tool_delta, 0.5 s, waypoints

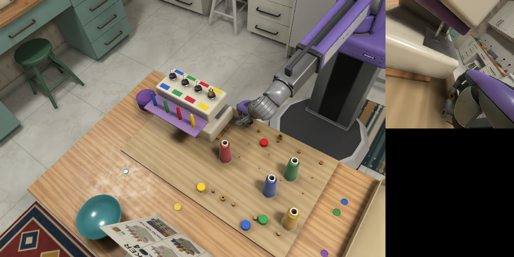R 92 1026 747, 0 100 0, -36 0 93, 0, tips 17 34 104, 19 60 104, 7 32 76, -8 29 69, -17 30 59. Base. Camera 1037, -9 81 58, 99 11 0

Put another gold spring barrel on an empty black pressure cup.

R501501480500500499501t501506497i501494497m500499495r500500495l500500499 B500500500
